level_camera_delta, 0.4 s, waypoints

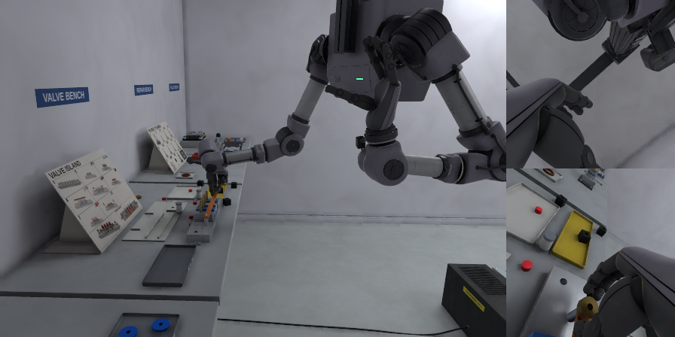R -159 460 1456, 1 100 0, 25 0 97, 35, tips 14 22 124, 23 72 125, 5 72 125, -11 40 62, -27 38 56. L 195 -28 750, -78 -62 -4, -62 78 -4, 96, tips 15 12 123, 26 -105 124, 5 -106 125, -16 -106 122, -40 -102 103. Base. Camera 545, 0 24 97, 100 -1 0

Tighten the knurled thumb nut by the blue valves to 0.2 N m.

R500500501500402501499t501500500i500499500m500500500r500500504l500500502 L500500500500500500500t500500500i500500500m500500500 B500500500
